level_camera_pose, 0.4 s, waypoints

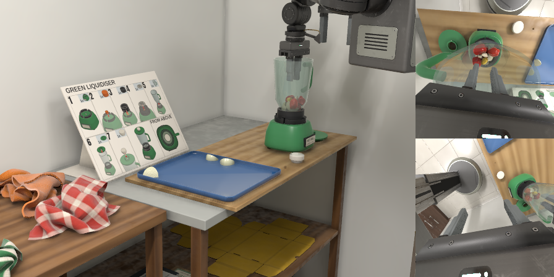R 370 129 1558, 0 100 0, -64 0 76, 82. L 291 275 1798, 0 100 0, -71 0 -71, 27. Camera 534, 0 26 96, 100 -1 0
R593532639500600500436500576082 L573569699500600500429500429027

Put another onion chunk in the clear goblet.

R593532639500600500436500577082 L572554699500600500421500439027
